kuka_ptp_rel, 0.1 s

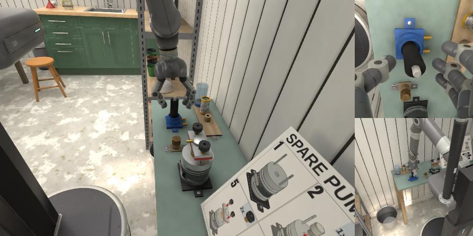R joints -22 47 -7 117 13 11 5, 540 123 108, 14 -1 -99, 99 -9 14, 59, tips 0 -41 176, 30 51 178, 0 41 179, -30 51 178. Torso joints 925. Base. Camera 394 -486 481, 21 78 -59, 97 -22 6

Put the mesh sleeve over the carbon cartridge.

PTP_REL {A1 -0.02, A2 -0.06, A3 -0.02, A4 0.02, A5 0.00, A6 0.03, A7 -0.01}
GRIP(66.9)
SET_index({index_x 0.0, index_y -2.1, index_z 0.0})
SET_ring({ring_x 0.0, ring_y -2.1, ring_z 0.0})
